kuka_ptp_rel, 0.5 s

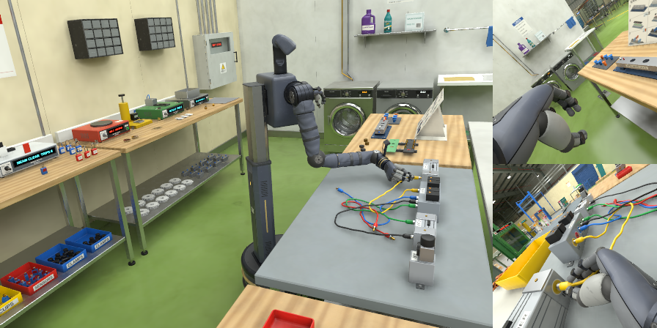R joints 3 12 10 84 -64 -74 165, 466 -569 52, 66 -69 -31, -72 -69 0, 2, tips 15 37 125, 21 57 126, 4 51 122, -10 40 66, -22 39 59. L joints 4 44 8 133 13 -88 45, 487 410 244, 33 14 -94, -81 -47 -35, 33, tips 15 -23 124, 23 -71 125, 6 -70 126, -10 -40 66, -21 -39 59. Torso joints 791. Base. Camera -712 -2030 778, 24 91 -33, 96 -28 -8

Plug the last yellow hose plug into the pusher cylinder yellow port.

R: PTP_REL {A1 3.26, A2 1.18, A3 0.31, A4 -3.83, A5 0.28, A6 1.30, A7 0.05}
R: GRIP(0.5)
R: SET_thumb({thumb_x 1.7, thumb_y 10.1, thumb_z -2.9})
R: SET_index({index_x -0.2, index_y -6.4, index_z -3.4})
R: SET_middle({middle_x 0.8, middle_y -1.9, middle_z -0.3})
L: PTP_REL {A1 -0.79, A2 0.07, A3 0.92, A4 0.08, A5 0.41, A6 0.49, A7 -0.13}
L: GRIP(32.4)
